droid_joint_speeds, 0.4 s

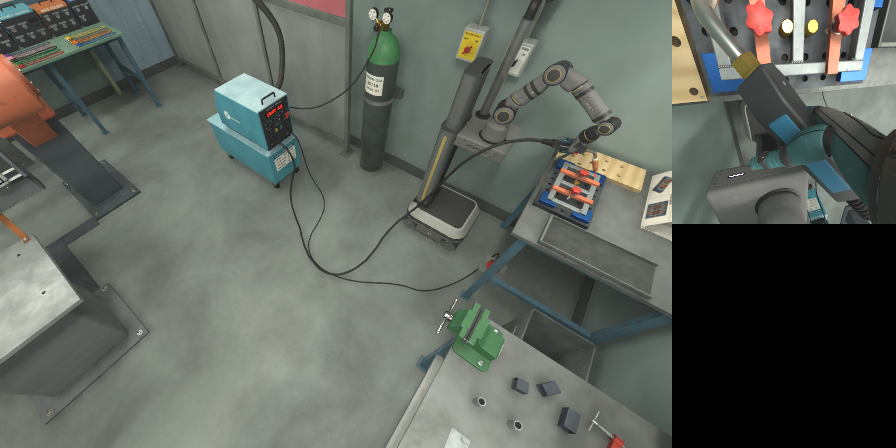R joints -6 19 -19 98 10 89 39, 371 -8 366, -62 60 -50, 16 -53 -83, 52, tips 28 9 107, 20 112 91, 4 37 80. Torso joints 561. Base. Camera 186 -1581 1325, -36 43 -83, 79 62 -2

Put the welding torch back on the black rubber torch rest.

[0.00, -0.09, 0.00, -0.18, -0.03, 0.26, 0.04, 0.54, 0.000, 0.000, 0.000, 0.000, 0.000, 0.000, 0.000, 0.000, 0.000, 0.000, 0.000, 0.000, 0.000]
